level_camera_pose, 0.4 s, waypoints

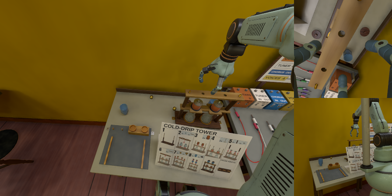R 321 432 420, 0 100 0, 16 0 99, 82, tips 0 -49 147, 43 25 147, -43 24 147. Base. Head 6 52. Camera 1516, 0 79 61, 100 0 0
R580608355500600500516500599082t500500500i500500500m500500500 B500500500 E500500

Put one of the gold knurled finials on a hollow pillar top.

R581608355500600500516500599082 B505503500
